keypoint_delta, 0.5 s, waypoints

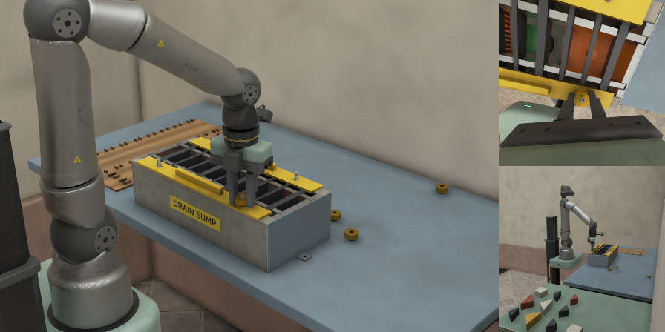R -25 655 1269, 0 100 0, 89 0 -45, 27. Base. Camera 777, -1 42 91, 100 2 0

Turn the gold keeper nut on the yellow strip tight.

R500499500530500494471500505 B500501500
